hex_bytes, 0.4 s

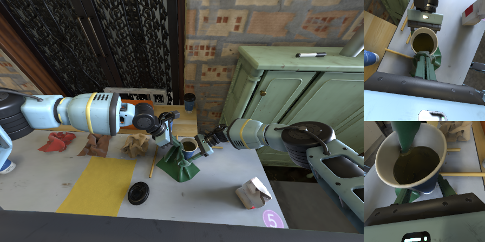R 32 575 331, -81 53 -24, -29 -1 96, 62. L -24 455 313, 49 87 8, 16 0 -99, 2. Base. Head 3 45. Camera 628, 0 71 71, 100 0 0

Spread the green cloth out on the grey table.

800800800800800800734800800800800800800F65800800800800800
